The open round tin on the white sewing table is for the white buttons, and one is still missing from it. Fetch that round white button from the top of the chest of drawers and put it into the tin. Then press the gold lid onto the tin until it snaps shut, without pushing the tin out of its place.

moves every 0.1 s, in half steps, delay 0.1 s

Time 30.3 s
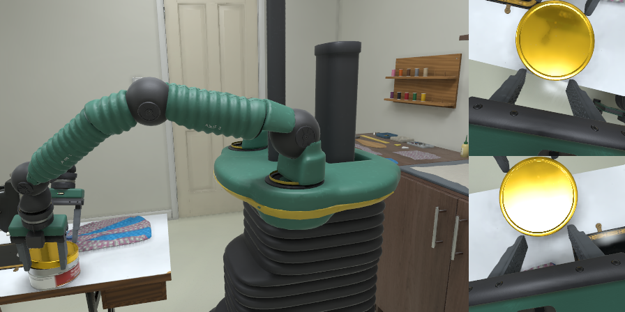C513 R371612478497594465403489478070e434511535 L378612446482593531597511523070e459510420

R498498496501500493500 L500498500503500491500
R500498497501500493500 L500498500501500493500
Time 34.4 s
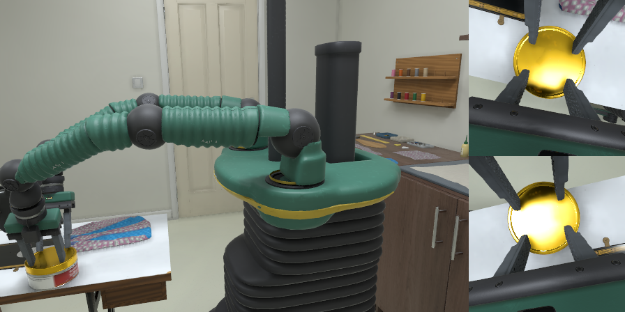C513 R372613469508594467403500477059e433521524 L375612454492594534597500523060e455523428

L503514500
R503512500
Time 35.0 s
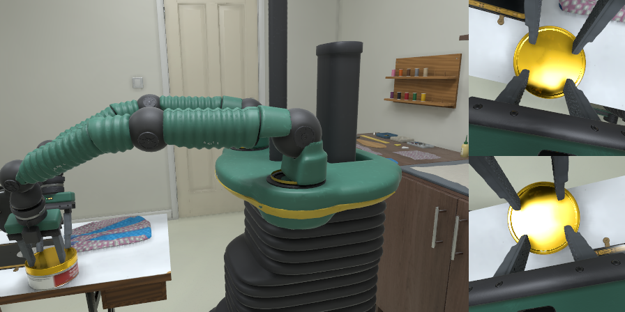C513 R372613469508594467403500477059e433522524 L375613454492594534597500523060e455525429

R509450517 L514450488
R518428530500500500532 L530428479500500500526
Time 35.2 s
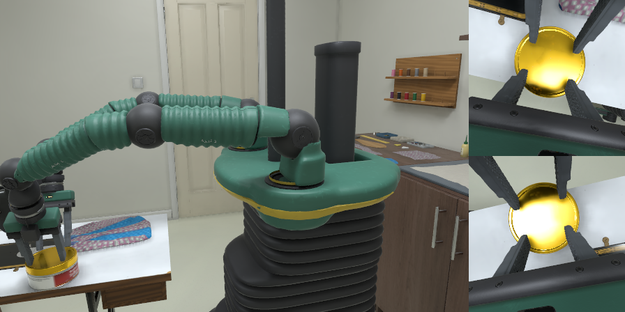C513 R372610470508594467403500477068e433520525 L375610454493594533597500523072e455522428

R523416543 L541416470
R524414547500500500513 L544416464500500500513
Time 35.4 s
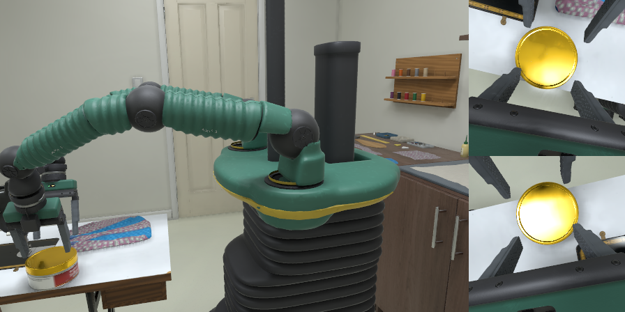C513 R373603474508594467403500477092e434512528 L378602451492594533597500523092e457513425

R520430540 L536432470
R515452528 L525452479
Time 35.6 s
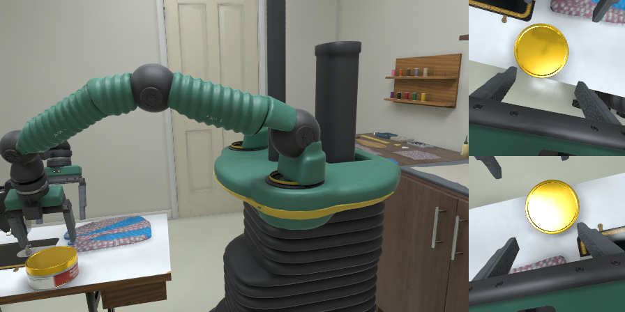C513 R375594479507594467402499478100e436504533 L383594447491594533597501523100e461503422

R508476515 L512474490
L507490496501502499500
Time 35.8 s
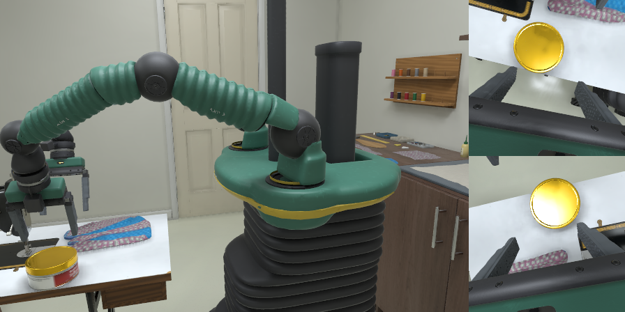C513 R377590481507594467403499478100e438499536 L385590445491594533597501523100e464498420

L503498500
hold
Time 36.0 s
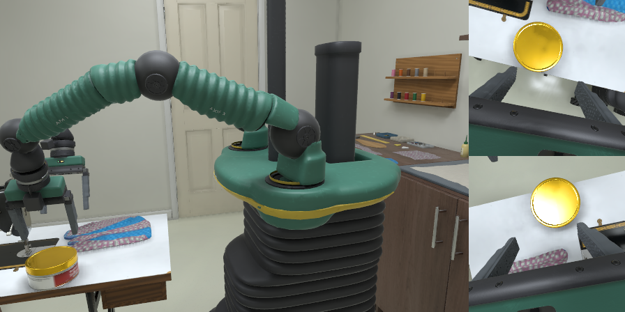C513 R377590482507594467403500478100e438499537 L385590445492594533597500523100e464497419

hold
hold
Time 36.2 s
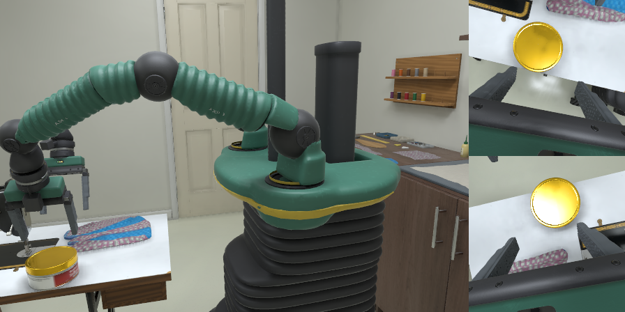C513 R377590482508594467403500477100e438499537 L385590445492594534597500522100e464498419

hold
R503496500
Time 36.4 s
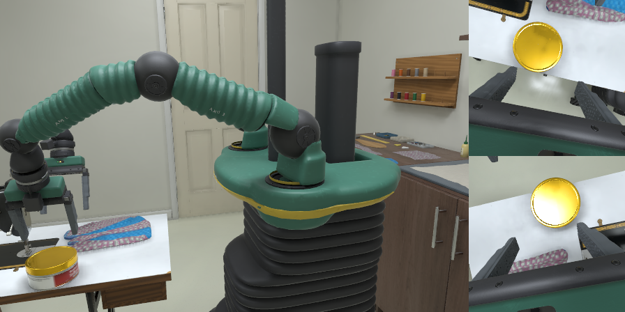C513 R377590482508594467403500477100e438499537 L385590445492594534597500522100e464498419

hold
hold
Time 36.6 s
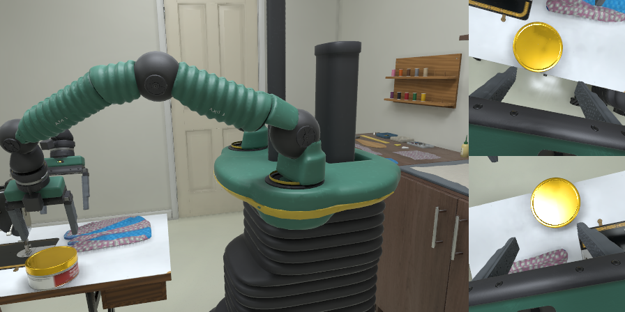C513 R377590482508594467403500477100e438499537 L385590445492594534597500522100e464498419

hold
hold
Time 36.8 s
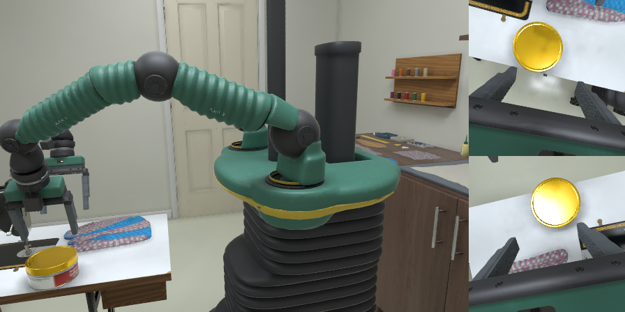C513 R377590482508594467403500477100e438499537 L385590445492594534597500522100e464498419

done
